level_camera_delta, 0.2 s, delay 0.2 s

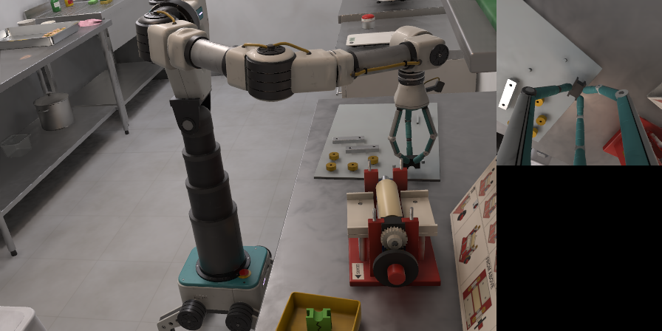R 323 669 1222, 0 100 0, -13 0 -99, 21, tips 0 -23 200, 10 9 198, -10 9 198. Base. Camera 727, -6 46 89, 99 13 0

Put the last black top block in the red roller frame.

R468425439500501501486t500507498i497496499m504495498 B500500500
